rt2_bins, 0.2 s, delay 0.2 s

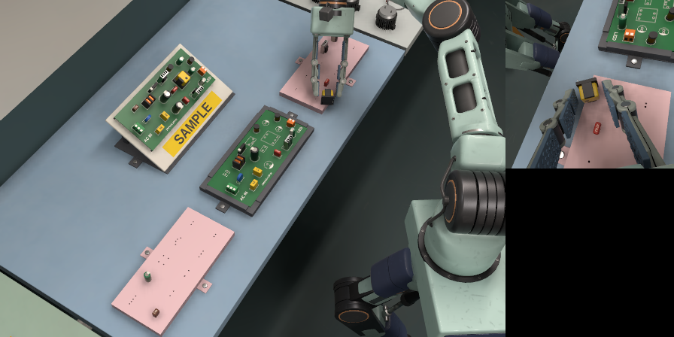R 219 -466 45, 6 65 -75, 100 -8 1, 40. Base. Camera 432 569 1158, -2 -59 -81, -100 4 0

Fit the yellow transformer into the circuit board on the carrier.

0 128 128 127 128 128 128 182 128 128 128
